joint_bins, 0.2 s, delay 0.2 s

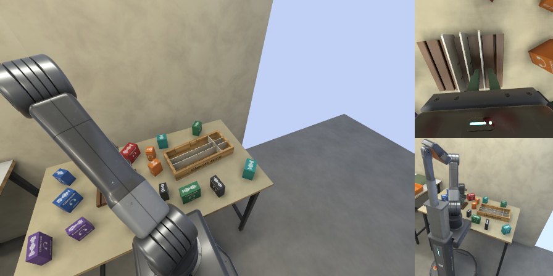R joints -26 51 101 0 28 28, 476 133 49, 0 0 -100, -3 -100 0, 19. Torso joints 524. Base. Camera -95 -35 769, 64 -32 -70, -44 -90 0

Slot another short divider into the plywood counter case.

128 128 128 128 128 128 0 128 128 128 128
